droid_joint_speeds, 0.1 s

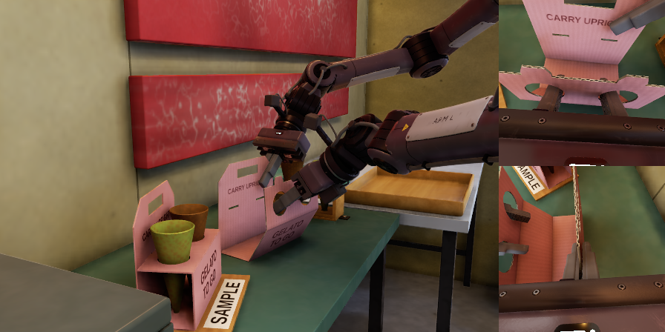R joints 48 39 -64 78 -45 1 -138, 587 -75 118, 30 64 -71, 92 -40 2, 1. L joints 26 33 -71 101 9 -46 -130, 517 7 96, 72 -30 -63, -39 -92 0, 46. Torso joints 781. Base. Camera 354 839 334, 27 -94 -19, -96 -27 -1

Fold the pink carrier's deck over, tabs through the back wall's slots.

[0.00, 0.00, 0.00, 0.01, 0.00, 0.00, 0.00, 1.00, 0.02, -0.40, 0.65, -0.33, -1.39, -0.39, 0.52, 0.65, 0.000, 0.000, 0.000, 0.00]
